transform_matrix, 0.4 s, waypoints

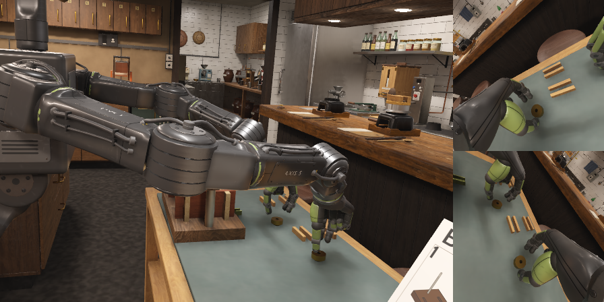R 625 -268 59, 0 0 -100, 73 68 0, 45, tips 15 17 124, 24 77 126, 7 76 126, -10 40 66, -22 39 60. L 610 -75 59, 0 0 -100, -98 -22 0, 44, tips 15 -18 124, 24 -76 125, 6 -77 125, -10 -40 66, -21 -39 59. Base. Camera 179 -949 422, 29 93 -22, 96 -29 7
right matrix: -0.681 0.732 -0.004 0.625 0.732 0.682 0.005 -0.268 0.006 0.000 -1.000 0.059; gripper: 0.045; thumb: 0.015 0.017 0.124; index: 0.024 0.077 0.126; middle: 0.007 0.076 0.126; ring: -0.010 0.040 0.066; little: -0.022 0.039 0.060
left matrix: 0.221 -0.975 -0.005 0.610 -0.975 -0.221 0.000 -0.075 -0.001 0.005 -1.000 0.059; gripper: 0.044; thumb: 0.015 -0.018 0.124; index: 0.024 -0.076 0.125; middle: 0.006 -0.077 0.125; ring: -0.010 -0.040 0.066; little: -0.021 -0.039 0.059
base: 0.000 0.000 0.000

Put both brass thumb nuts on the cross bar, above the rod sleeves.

right matrix: -0.686 0.727 0.001 0.624 0.727 0.686 0.006 -0.268 0.003 0.004 -1.000 0.030; middle: 0.007 0.077 0.125; little: -0.021 0.039 0.060
left matrix: 0.230 -0.973 0.001 0.611 -0.973 -0.230 0.002 -0.075 -0.001 -0.002 -1.000 0.031; ring: -0.010 -0.041 0.066; little: -0.021 -0.039 0.060
